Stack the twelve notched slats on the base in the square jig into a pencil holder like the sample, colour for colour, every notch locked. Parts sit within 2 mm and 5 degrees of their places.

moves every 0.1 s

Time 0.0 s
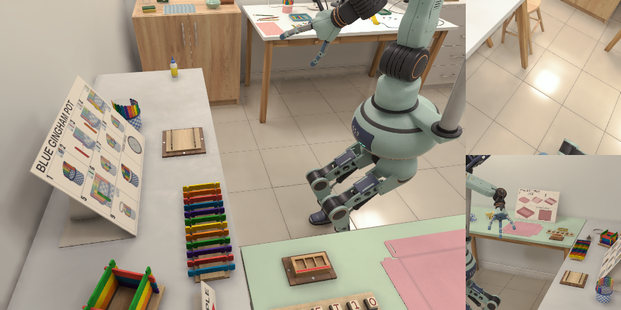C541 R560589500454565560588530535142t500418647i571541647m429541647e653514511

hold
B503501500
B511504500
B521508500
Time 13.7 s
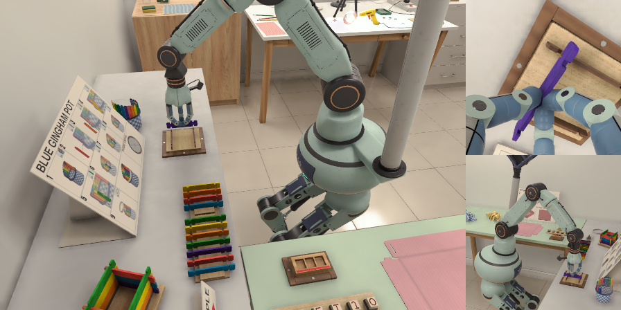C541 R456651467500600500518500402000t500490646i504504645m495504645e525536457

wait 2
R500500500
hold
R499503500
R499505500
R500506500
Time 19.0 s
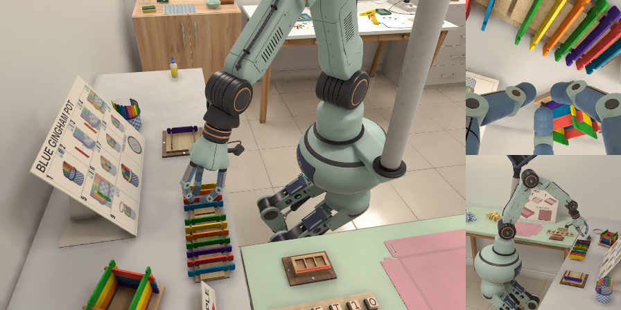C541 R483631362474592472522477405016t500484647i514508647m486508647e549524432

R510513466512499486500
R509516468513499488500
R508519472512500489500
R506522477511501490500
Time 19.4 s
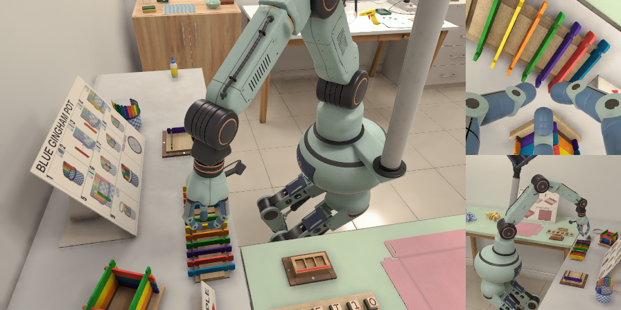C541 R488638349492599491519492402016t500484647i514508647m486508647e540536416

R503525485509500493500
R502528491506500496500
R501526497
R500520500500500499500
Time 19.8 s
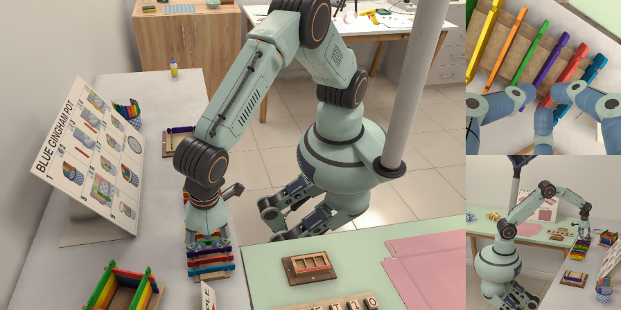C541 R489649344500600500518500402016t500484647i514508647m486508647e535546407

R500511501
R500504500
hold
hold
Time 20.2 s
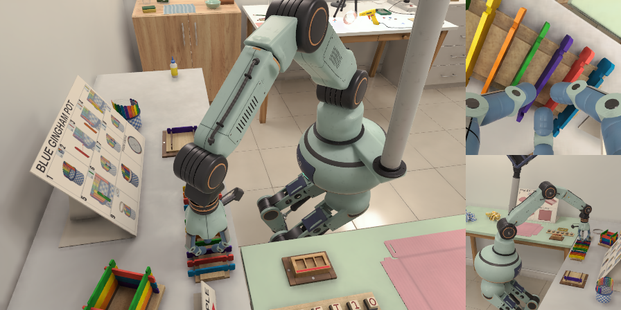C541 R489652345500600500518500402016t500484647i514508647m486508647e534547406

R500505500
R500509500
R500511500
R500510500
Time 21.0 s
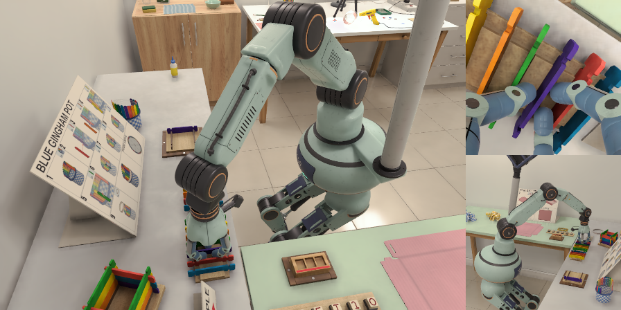C541 R489658345500600500518500402016t500484647i514508647m486508647e532549404

hold
Rt500506500i495497500m504497500
hold
Rt500506500i495497500m504497500
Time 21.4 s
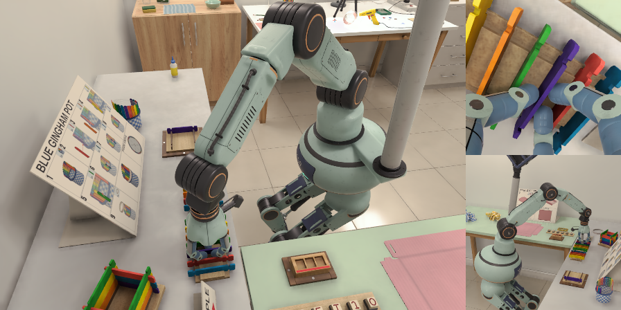C541 R489658345500600500518500402009t500488647i511506647m488507647e532549404

Rt500502500i495497500m505497500
Rt500501499i499500499m505497500
Ri500500499m506497499
Rt500504498i497498498m502498498
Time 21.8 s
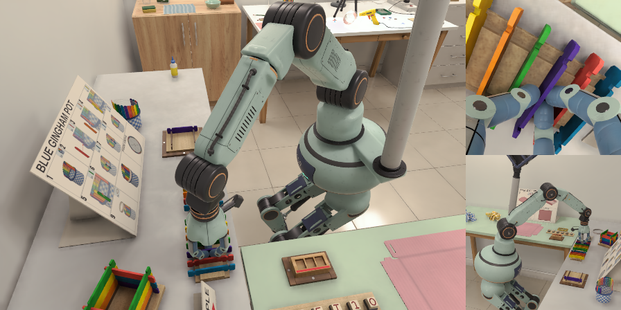C541 R489658345500600500518500402005t500488648i509506647m493505648e532549404

Rt500515492i484490490m513491490
Rt500525485i472483478m524484479
Rt500531479i467479469m532480469
R500499500i468480470
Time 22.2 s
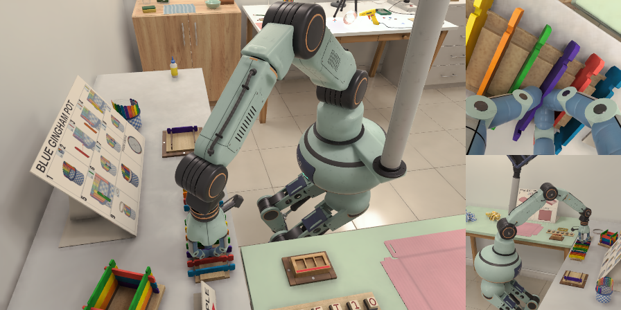C541 R489658345500600500519500402000t500490646i505504645m494504646e532549404

R500490500t500529480
R500479500500500501500
R500468502498500503500
R499464507495500504500
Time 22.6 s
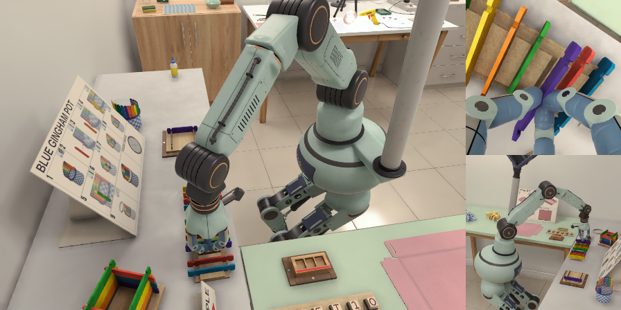C541 R489650345498600499519499402000t500491646i504504645m494504646e535545407

R496463515490500507500
R494468521487500509500
R493474526487500511500
R493480528487500512500
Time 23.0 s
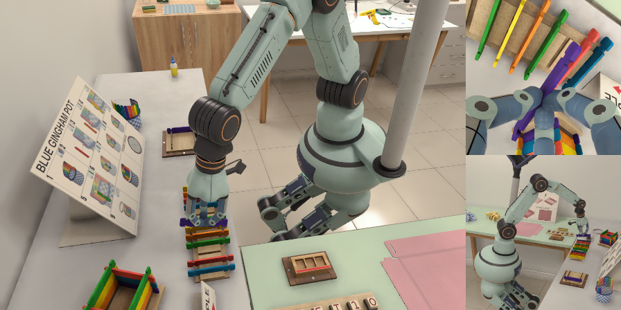C541 R486636353485597482520485403000t500491646i504504645m494504646e543531422

R492484530487500513500
R491487532488500514500
R489489535490501515500
R488491537492502515500
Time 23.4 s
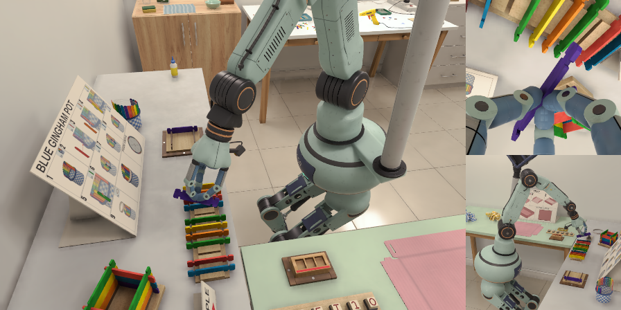C541 R481629366466587465524472407000t500491646i504504645m494504646e552522437

R485494541494502515500
R483497545496503514500
R480498548501503511500
R478499550505503508500
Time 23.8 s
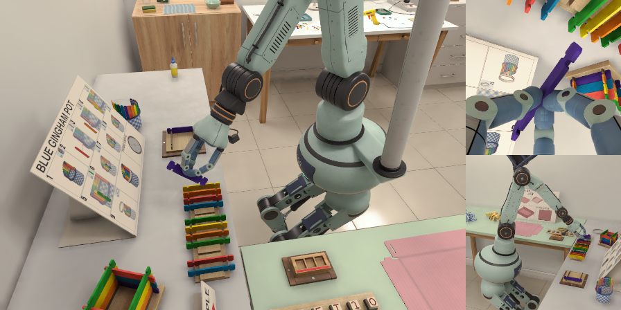C541 R474627385448576462527472408000t500491646i504504645m494504646e558519445

R477500551508504506500
R478500552509504505500
R479499552510504503500
R480499552511504500500
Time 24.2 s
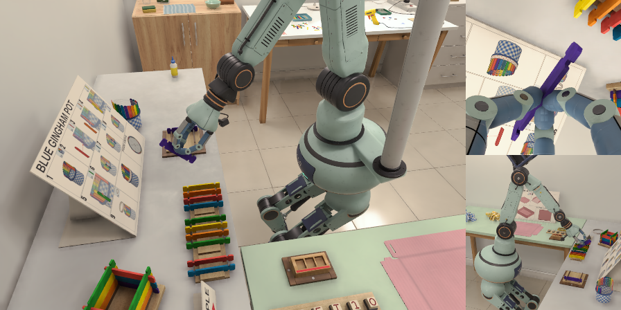C541 R465627406441576473524485404000t500491646i504504645m494504646e559518448

R482500550512503495500
R484502547511503491500
R486503543510502487500
R489505537509502484500
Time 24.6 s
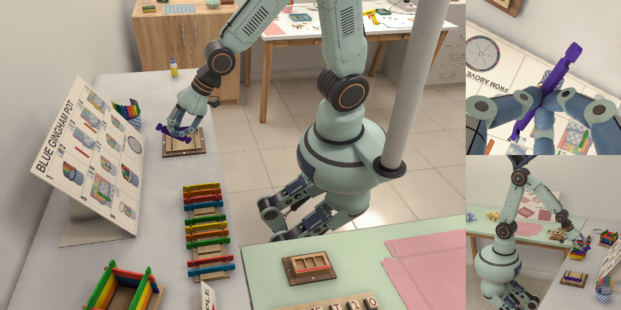C541 R459628426449585488520497402000t500491646i504505645m494504646e556519449

R491508533508501482500
R492510528506501482500
R493513526505501481500
R495515523504501481500
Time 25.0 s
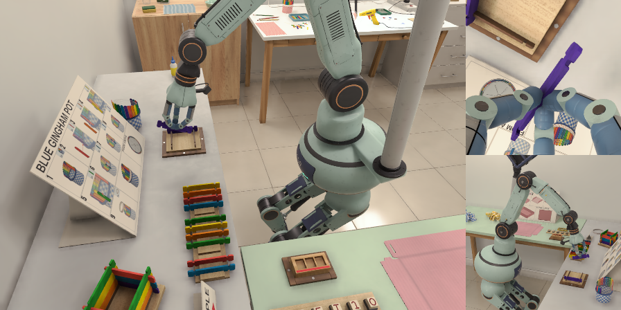C541 R457633439474597496518501402000t500491646i504504645m494504646e544524449

R500518520503501483500
R504521516502500485500
R504524511501500488500
R503527507501500492500
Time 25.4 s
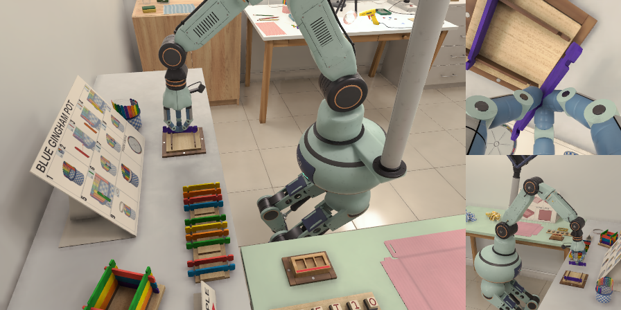C541 R458642447497600499518500402000t500491646i504504645m494504646e532531450

R501525503501500496500
R501519500
R501511499
R500504500
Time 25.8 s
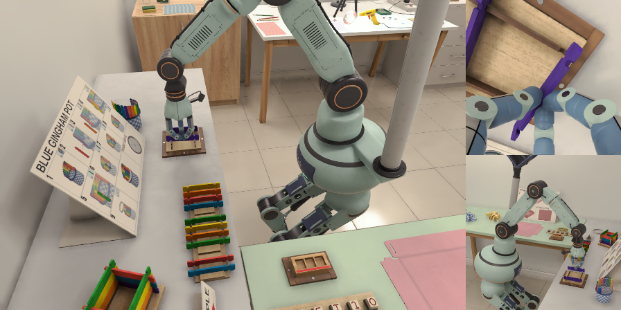C541 R459651447500600500518500402000t500491646i504504645m494504646e527534450

hold
R500500500
hold
R500502500500498499500
R500505500500495499500
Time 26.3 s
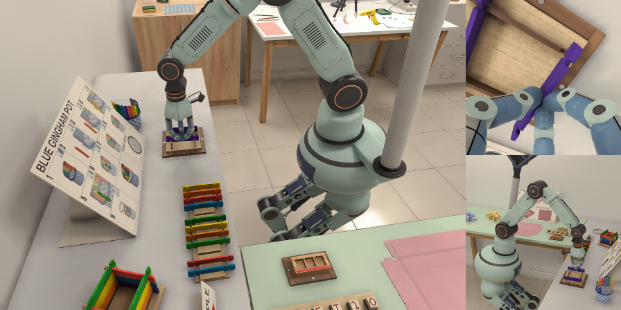C541 R459651447501600500519500402000t500491646i504504645m494504646e526535450

R499507500500496499500
R500506500
R500505500
R500506500
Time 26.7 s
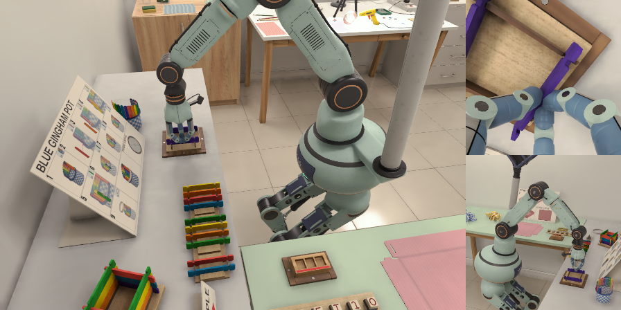C541 R458654447502600500523500403000t500491646i504505645m494504646e525536450

R500507500
R500508500
R500505500
hold
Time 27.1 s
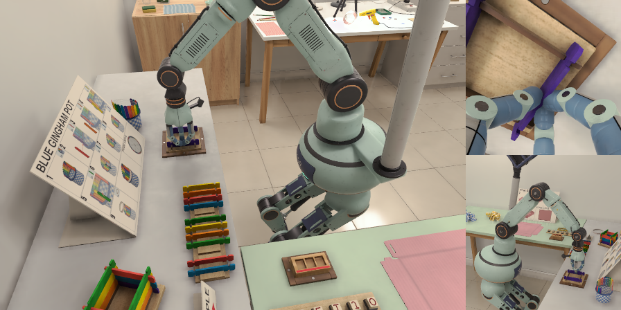C541 R458656447502600500523500403000t500491646i504505645m494504646e523537450

Ri470480470
hold
Rt500524485i475483477m527484477
Rt500509495i489493493m511493493
Rt500499500i501500500m499500500
Rt500497500i502501500m498501500
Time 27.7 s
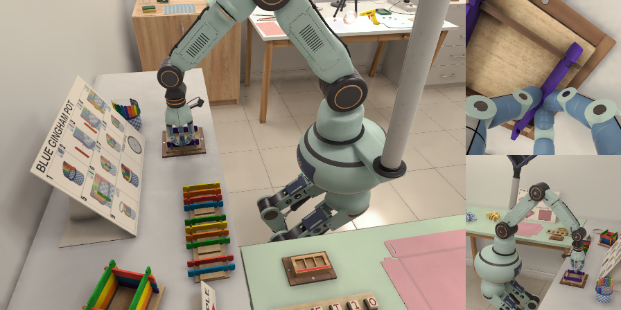C541 R458656447502600500523500403001t500489647i505505646m493505646e524537450

Rt500496500i504502500m496502500
Rt500495500i506502500m495502500
Rt500495499i507502500m495502500
Rt500498500i506501501
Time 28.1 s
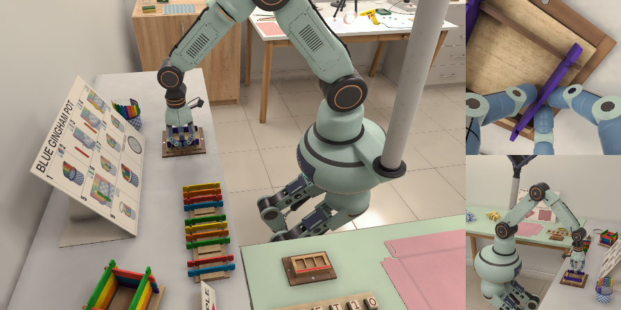C541 R458657447502600500523500403012t500484647i510507646m488507646e523537450

R500499500
R500490500500500501500
R500480500500500502500
R500470498500500503500
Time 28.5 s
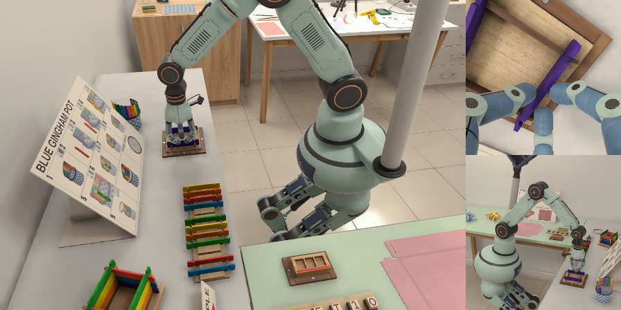C541 R458652447500600500523500403015t500484647i514508646m487508646e526535450

R499463496500500505500
R500461490499500509500
R501462484498500514500
R504468479498501517500
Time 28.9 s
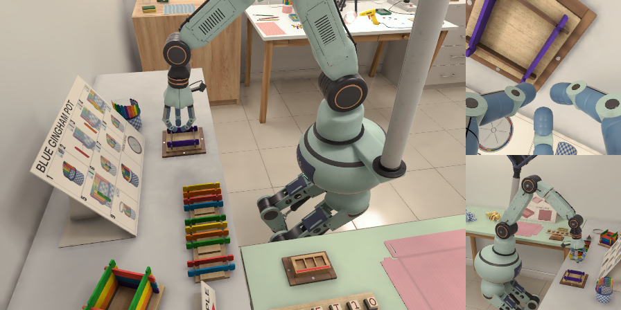C541 R458636443486599499522502403015t500484647i514508646m487508646e539526449

R507476474497501517500
R510483467495500517500
R512489462493500515500
R514495457492500509500
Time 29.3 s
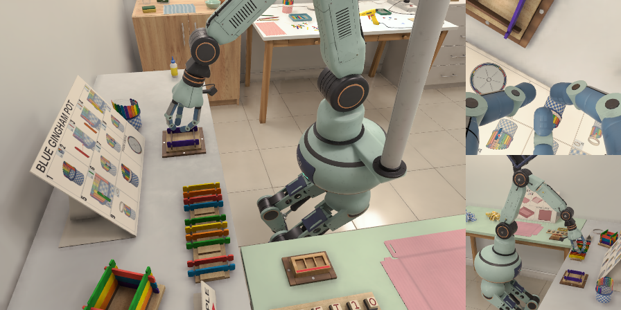C541 R461628429462592493521501402015t500484647i514508646m487508646e554519449

R515499452493499502500
R516501449494499497500
R517501451495500494500
R517505456499500489500
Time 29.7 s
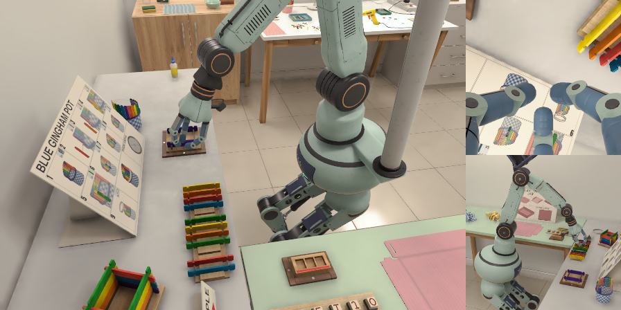C541 R468627408463592485521492402015t500484647i514508646m487508646e556519446

R515510463503500484500
R512515469505500483500
R511520475507500483500
R512525484507500485500
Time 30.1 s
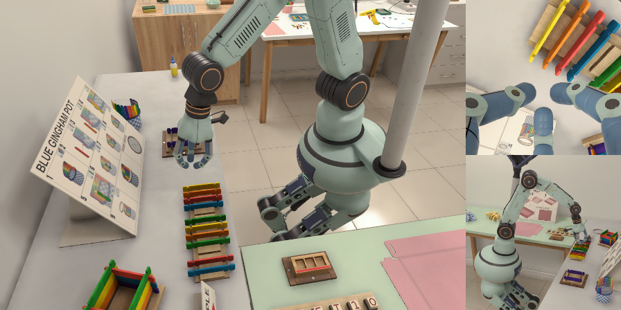C541 R475634394485599492519495402015t500484647i514508646m487508646e546524438

R514529490507500487500
R511530496505500491500
R506529499502500495500
R503526500
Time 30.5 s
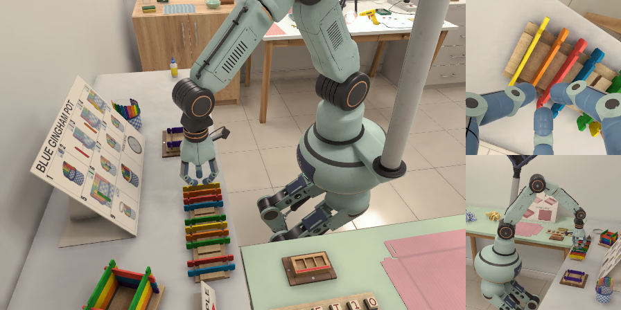C541 R480646392500600500518500402015t500484647i514508646m487508646e537531431

R501521500
R500511500500500500500
hold
hold
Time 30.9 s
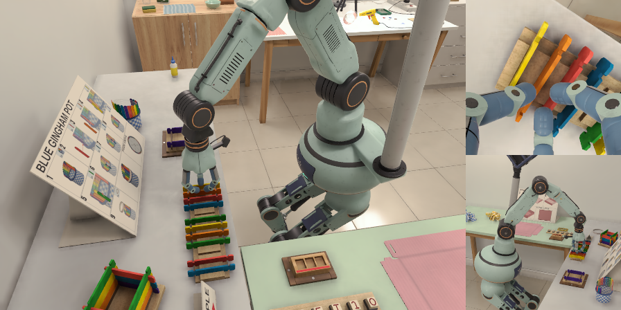C541 R480652392500600500518500402015t500484647i514508646m487508646e534533430

hold
hold
R500505501
R500509502
R500511501
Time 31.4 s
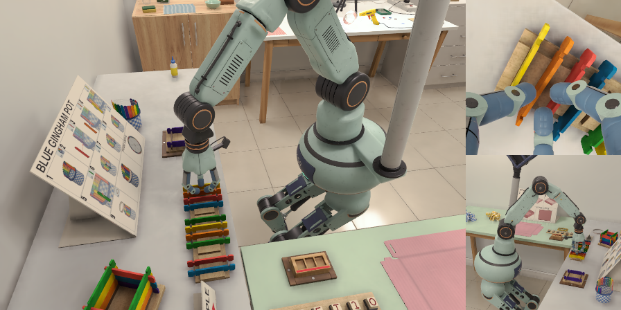C541 R480654392500600500518500402015t500484647i514508646m487508646e534534429

R500510500
R500509500
R500506500
R500503500
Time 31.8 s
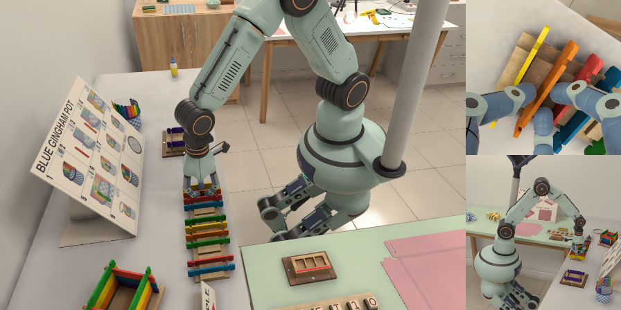C541 R480658392500600500518500402015t500484647i514508646m487508646e532535428

hold
hold
Rt500505500i496498500m504498500
hold
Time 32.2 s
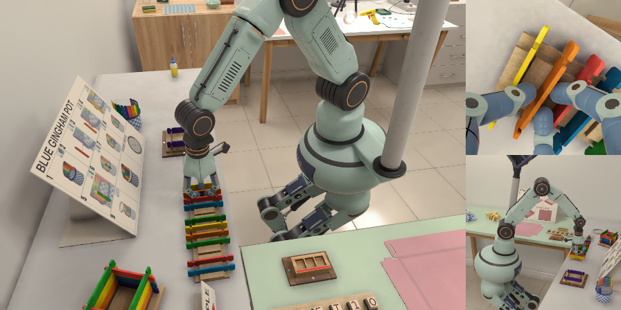C541 R480658392500600500518500402014t500485647i513507647m487508646e532535428

Rt500505500i496498500
Rt500505500i496498500m504498500
Rt500500499i496497500m504497500
Ri500499500m504497500
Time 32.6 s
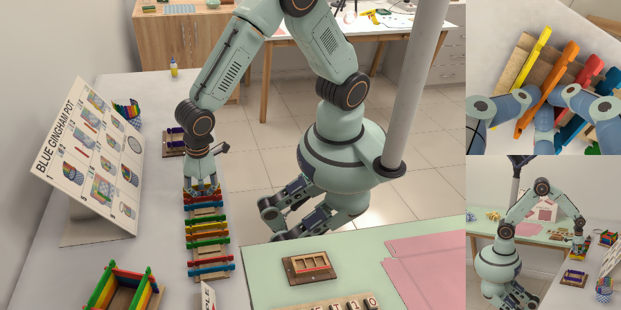C541 R480658392500600500518500402006t500489647i509506647m491506647e532535428

Rt500499499m505496499
Rt500502499i498498499m501499499
Rt500513494i484491490m513491490
Rt500523487i472484479m525485479
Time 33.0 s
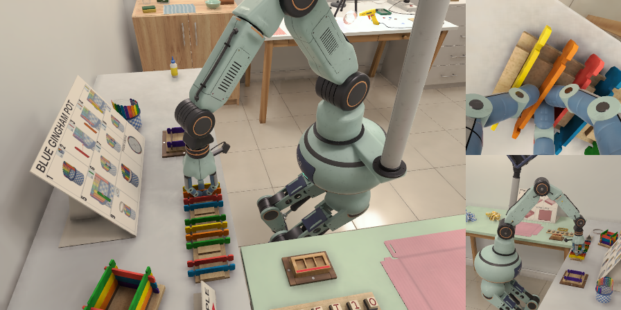C541 R480658392500600500518500402002t500488646i507504646m494504646e532535428

R500498500t500529480i467481468m532481469
R500490500t500528481i468481470
R499479500m530482470
R498470500499501502500
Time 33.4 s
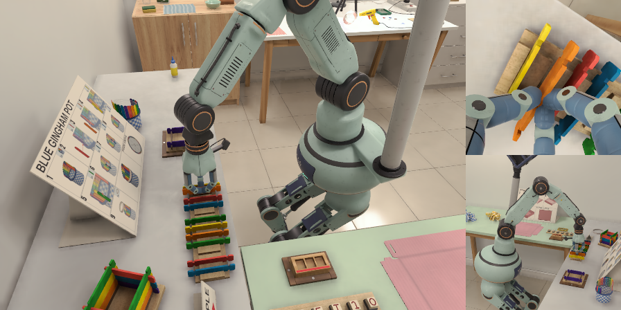C541 R480653392500600500518500402000t500490646i505504645m495504645e534534430

R495464501498502504500
R491463503495505508500
R487466506493508511500i469481470
R488473511492510512500
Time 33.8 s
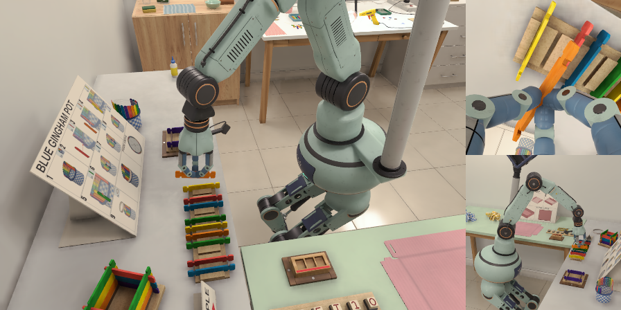C541 R476638393489599493511495401000t500490646i505504645m495504645e543526436

R490479514491511512500
R492484516491511511500
R492488517491512510500
R492490519492513510500
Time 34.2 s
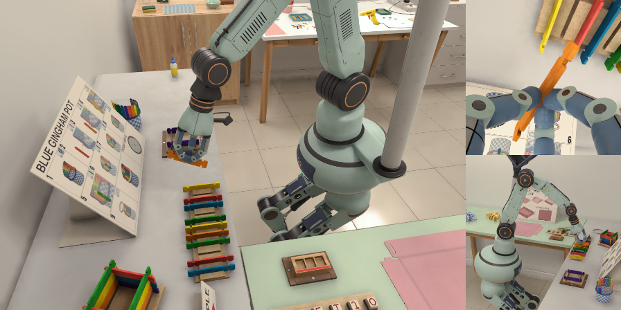C541 R471630400470594484496482402000t500490646i505504645m495504645e552521443

R492492520492514509500
R491494521492514508500
R489496522492515507500
R489499524493516504500
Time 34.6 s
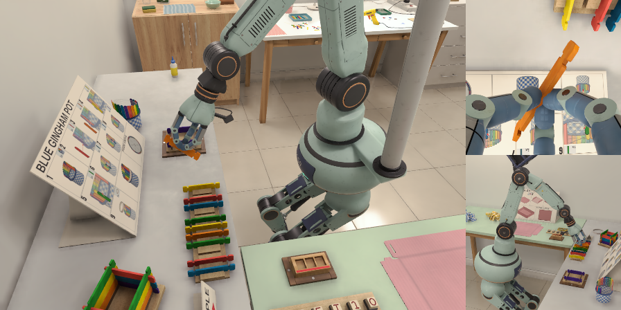C541 R467627409455587480478468408000t500490646i505504645m495504645e558518447

R489500526494517502500
R489500527495518500500
R489500527495518499500
R488500528495517498500
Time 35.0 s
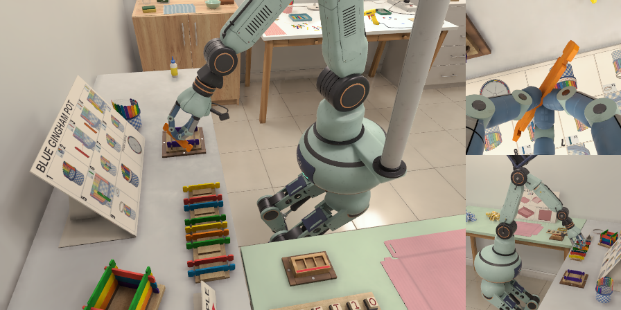C541 R462627420450585485456460420000t500490646i505504645m495504645e558518448

R488500528495517498500
R488500527495518498500
R488500527496518497500
R488501527497517494500
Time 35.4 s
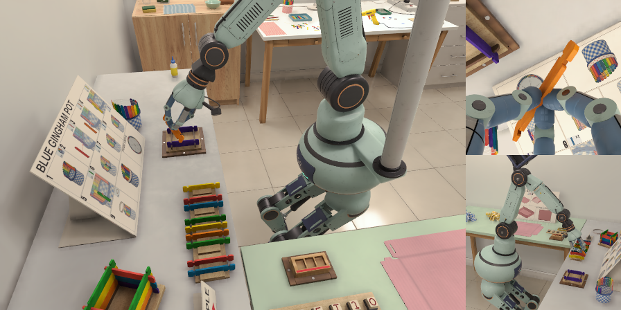C541 R457627432451587492435457437000t500490646i505504645m495504645e555519449

R488501526497516491500
R488503524497515489500
R489505522498514489500
R489506521498513488500
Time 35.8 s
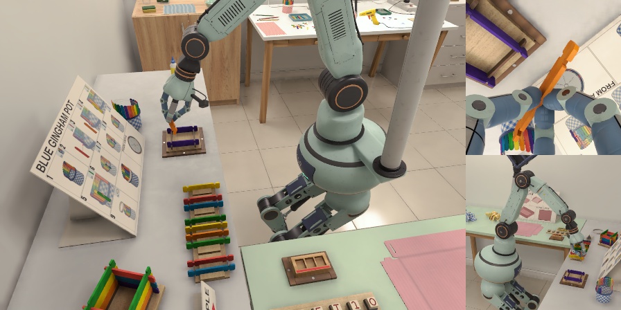C541 R452629443463593498417466456000t500490646i505504645m495504645e547522450

R489507520498512487500
R489509519499512486500
R490511517499511486500
R491514515499509487500
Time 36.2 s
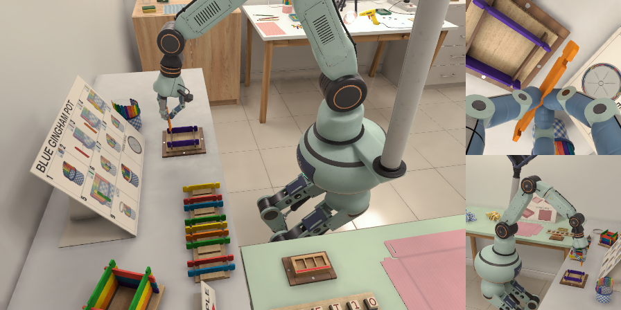C541 R448633451483599500405484473000t500490646i505504645m495504645e535529452

R493516513500508488500
R495520510500506490500
R496523506500503492500
R498522502
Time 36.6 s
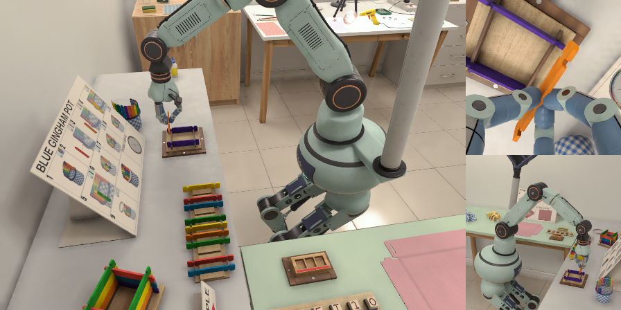C541 R446641456499600500402499481000t500490646i505504645m495504645e523537453

R500518501500501499500
R500510500
R500503500
hold
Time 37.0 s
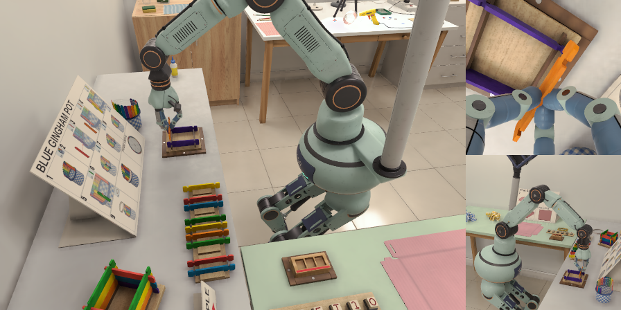C541 R446646456500600500402500482000t500490646i505504645m495504645e521539454

hold
R500503500
R501506501499500500500
R501507501
